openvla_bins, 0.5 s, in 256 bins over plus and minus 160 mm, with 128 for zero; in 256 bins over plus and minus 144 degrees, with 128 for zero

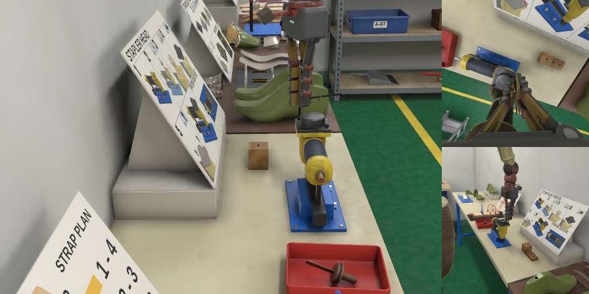R 160 -98 1150, 2 92 39, -35 -35 87, 3. Base. Camera 1355, -3 -92 -39

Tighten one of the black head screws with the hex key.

124 128 130 127 77 106 0 128 128 128
